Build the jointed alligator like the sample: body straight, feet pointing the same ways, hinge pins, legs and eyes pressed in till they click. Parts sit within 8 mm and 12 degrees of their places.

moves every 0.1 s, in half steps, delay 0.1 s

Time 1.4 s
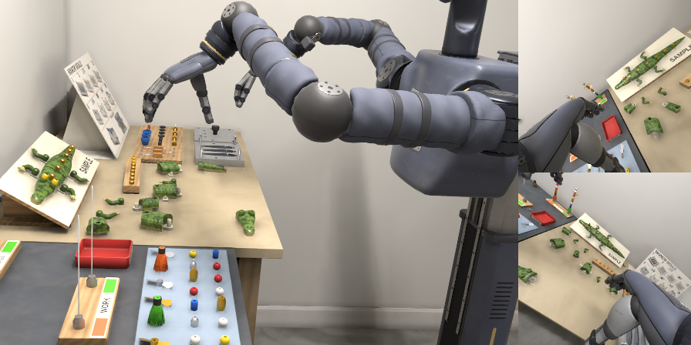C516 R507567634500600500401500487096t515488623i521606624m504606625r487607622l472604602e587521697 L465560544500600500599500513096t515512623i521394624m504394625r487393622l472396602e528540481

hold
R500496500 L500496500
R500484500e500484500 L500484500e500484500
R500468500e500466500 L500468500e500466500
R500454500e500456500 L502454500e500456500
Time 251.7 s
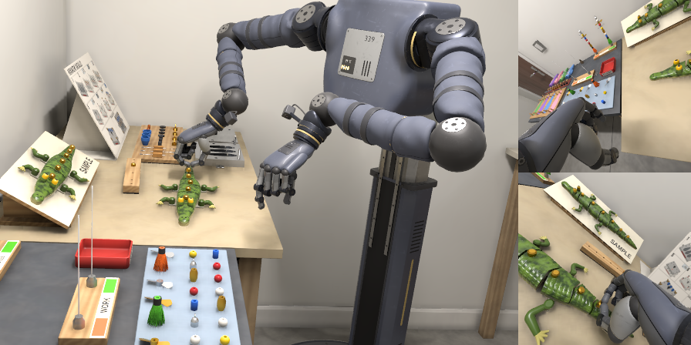C516 R462618647494600499401494485000t518538607i520552608m506544574r490540566l479539559e482534723 L517602549500600500581500559034t515487624i515420625m506457574r490459566l479461560e590553503

R496504499501500496500t500505499i500499499
R500510502t501508495i501491495m500500499r500500499
R502512502t501512492i502487491m500500497r500500497l501500497
R502510502t501507496i501492495l501501497
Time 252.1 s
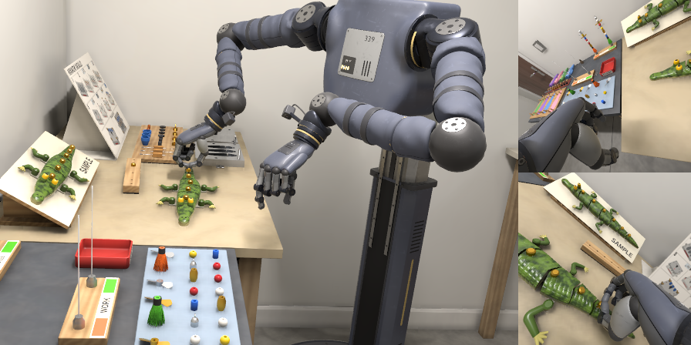C516 R461619647496600499401496485000t518541606i521551608m506544573r490540565l479539559e482534723 L517602549500600500581500559034t515487624i515420625m506457574r490459566l479461560e590553503

R502510500t502517488i502483487m500500497r500500497
R502510502t505526478i505476478m500500497r500500497l501500498
R504510503t506529474i507474474m500500497l500500498
R506510503m500500497r500500497l500500498
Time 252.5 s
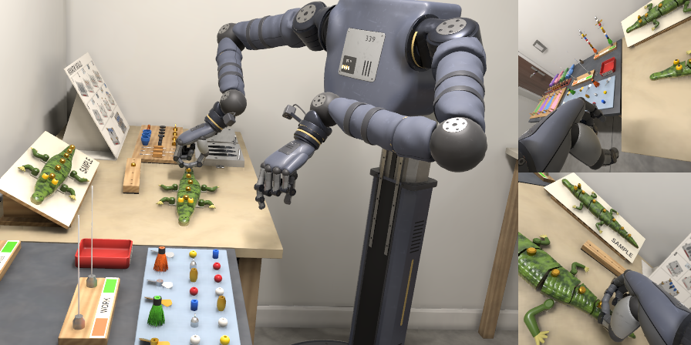C516 R461619647496600499401496485000t517542605i520551607m506544569r490540561l479539555e482535723 L517602549500600500581500559034t515487624i515420625m506457574r490459566l479461560e590553503

R505512505m500500497r500500497l500500498
R503516505m500500497l500501498
R503518505m500500497r500501498l500501498
Rm500500497
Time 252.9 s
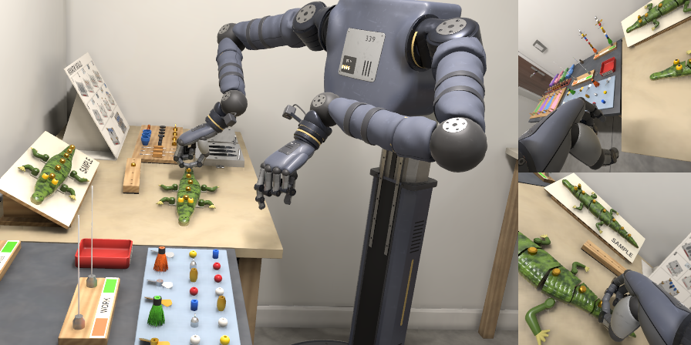C516 R462619647495600499401495485000t517543605i519552606m506544565r491540558l479540553e482535723 L517602549500600500581500559034t515487624i515420625m506457574r490459566l479461560e590553503

Ri507472475m500501498r499501498l500501499
Rm500501498r499501499l500501499
hold
Rr500502499
R501520506
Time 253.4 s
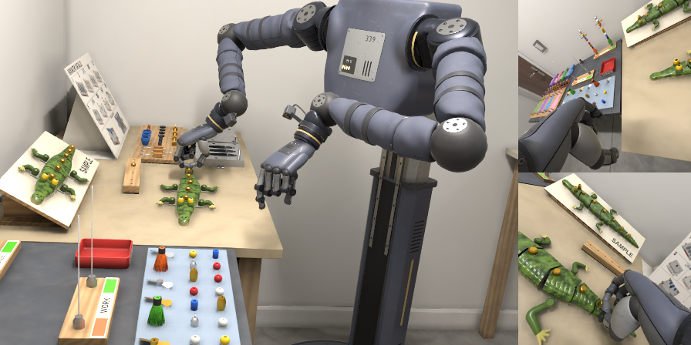C516 R462620647495600499401495485000t517543605i519552606m506545562r490542557l478541551e482535723 L517602549500600500581500559034t515487624i515420625m506457574r490459566l479461560e590553503

R501522508e495502493
R503524509
hold
R503524509t506527476
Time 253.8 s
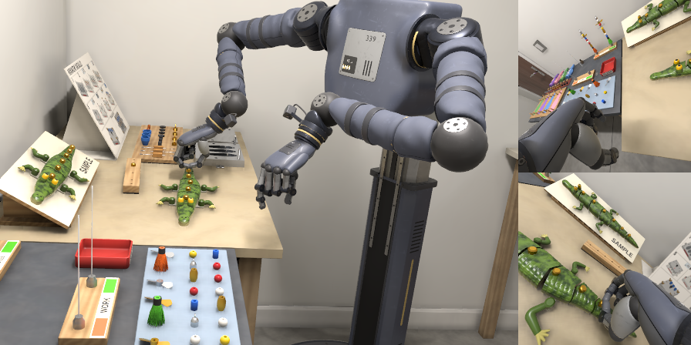C516 R462620647495600498401495485000t517543605i519553606m506545562r490543556l478541551e482534722 L517602549500600500581500559034t515487624i515420625m506457574r490459566l479461560e590553503

hold
hold
hold
hold
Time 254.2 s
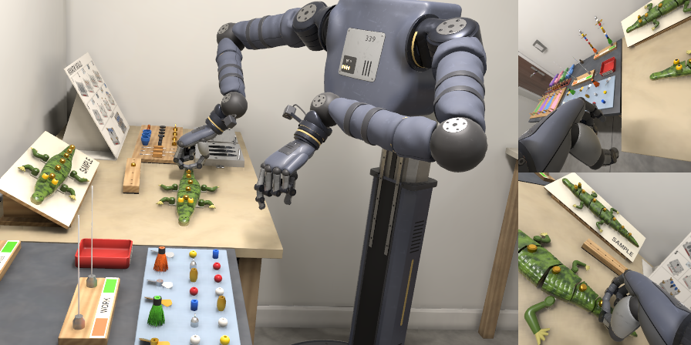C516 R462621647495600498401495485000t517543605i519553606m506545562r490543556l478541551e482534722 L517602549500600500581500559034t515487624i515420625m506457574r490459566l479461560e590553503

R502508502t506524479i506474479m500500501
R500498502t503512490i503486490m500499505r500499502l500500502
R494488501t501496500i500502499m500499506r500498507l500499503
R485478504t501494501i499505501m500499510r500498509l501498507
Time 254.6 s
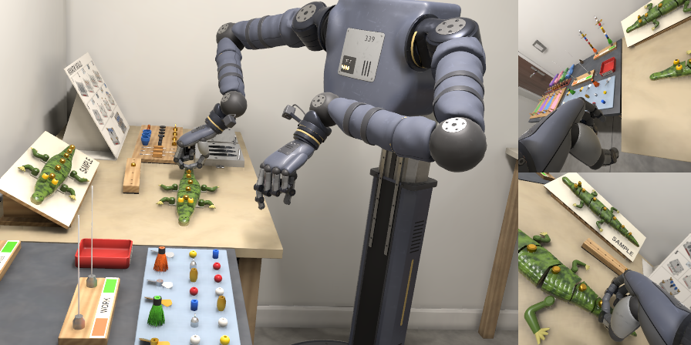C516 R461620647496600499401496485000t517542605i520552606m506544566r490541559l478541553e482534723 L516602549500600500581500559034t515487624i515420625m506457574r490459566l479461560e590553503

R460482512t500487502i498513502
R428490518t500487503i498512502r500500504
R399496524500498500500m500500502l500500502
R384500527t500496500
